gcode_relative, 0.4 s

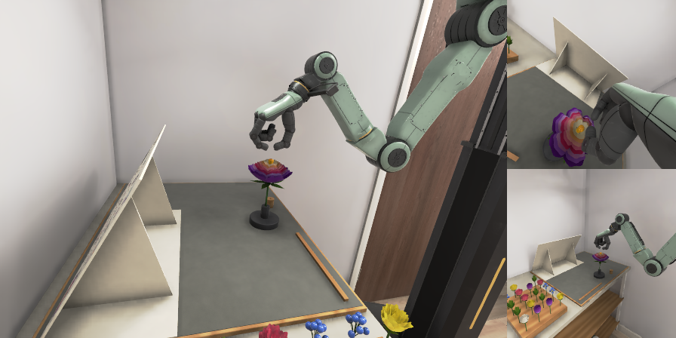R 601 164 233, 0 0 -100, 93 38 0, 5, tips 22 39 129, 24 74 130, 8 53 89, -13 49 80. Base. Camera 577 836 391, 9 -95 -31, -99 -13 9

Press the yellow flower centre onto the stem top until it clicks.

G91 G1 X0.4 Y-0.2 Z0.9
